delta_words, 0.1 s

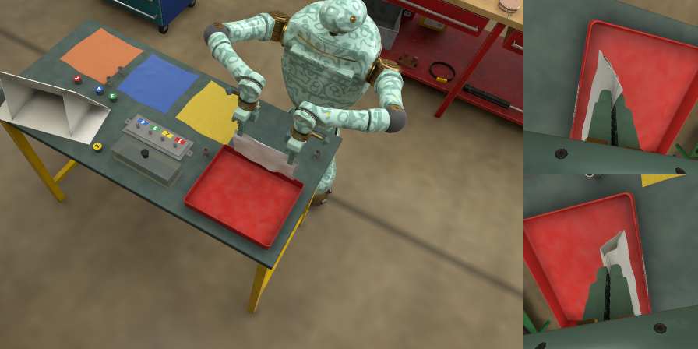R 35 1229 920, -12 97 -22, 46 25 85, 2. L 218 1245 818, -11 97 -21, -45 -24 -86, 3. Base. Camera 2271, 8 85 52, 100 -9 0

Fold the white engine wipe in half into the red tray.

R left 19 down 3 near 33 tipnear 4 tipleft 2 close 2 L left 18 down 3 near 33 tipnear 4 tipleft 2 open 2 B500500500
